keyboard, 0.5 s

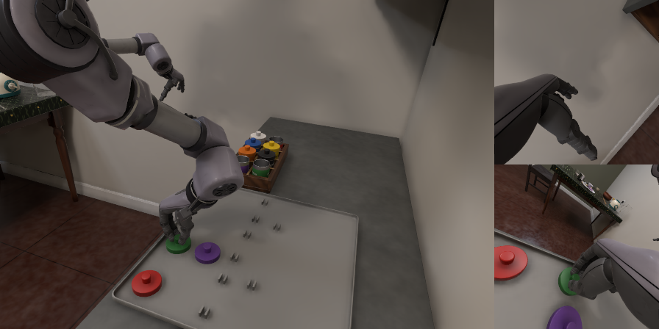R -127 473 533, 0 100 0, -81 0 58, 8, tips 16 37 124, 22 60 125, 5 60 125, -11 40 63, -27 37 57. L -298 372 1299, -31 89 33, -50 14 -85, 96, tips 15 12 123, 26 -105 124, 5 -106 125, -16 -106 122, -40 -102 103. Base. Camera 503, 2 47 88, 100 -5 0

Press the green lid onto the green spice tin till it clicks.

R> d27 r58 w41 x8 middle 0 -1 0 ring 0 1 -5 little 0 1 -3
